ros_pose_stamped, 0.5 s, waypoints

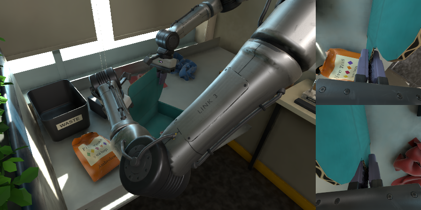R 482 -3 164, -2 30 -95, 100 5 -1, 6. L 469 255 165, 2 -31 -95, -100 -5 0, 5. Camera 46 661 683, 43 -64 -64, -83 -56 1
right_pose: {position: {x: 0.4821, y: -0.0035, z: 0.1644}, orientation: {x: -0.682, y: -0.715, z: -0.104, w: 0.113}}
right_gripper: {position: 0.0063}
left_pose: {position: {x: 0.4689, y: 0.2545, z: 0.1646}, orientation: {x: 0.715, y: -0.681, z: 0.114, w: 0.106}}
left_gripper: {position: 0.0055}

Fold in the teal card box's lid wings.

right_pose: {position: {x: 0.4787, y: -0.0033, z: 0.1644}, orientation: {x: -0.718, y: -0.678, z: -0.111, w: 0.111}}
right_gripper: {position: 0.0000}
left_pose: {position: {x: 0.4666, y: 0.2538, z: 0.1647}, orientation: {x: 0.749, y: -0.645, z: 0.119, w: 0.100}}
left_gripper: {position: 0.0000}
